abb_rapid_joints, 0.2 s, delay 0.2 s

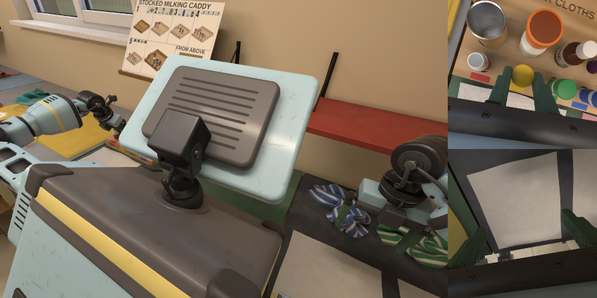R joints 158 71 -90 124 -62 109 -122, 373 -327 204, 0 0 -100, 0 -100 0, 110. L joints 91 101 -52 100 -86 65 7, 465 617 102, 48 4 -88, 10 -100 0, 31. Torso joints 285. Base. Camera -35 -173 607, 72 39 -57, 50 -86 5
T_ROB_R: MoveAbsJ [158.0,70.6,-89.8,123.9,-62.1,109.3,-121.8], vmax, fine, tool0;
T_ROB_R: g_MoveTo 110.0;
T_ROB_L: MoveAbsJ [91.4,101.5,-52.2,100.0,-86.2,65.3,7.0], vmax, fine, tool0;
T_ROB_L: g_MoveTo 30.8;
Set_torso [285.5];
Set_base [0.0,0.0,0.0];

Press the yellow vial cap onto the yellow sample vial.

T_ROB_L: MoveAbsJ [91.1,101.3,-52.6,100.0,-86.5,64.8,7.1], vmax, fine, tool0;
T_ROB_L: g_MoveTo 0.5;
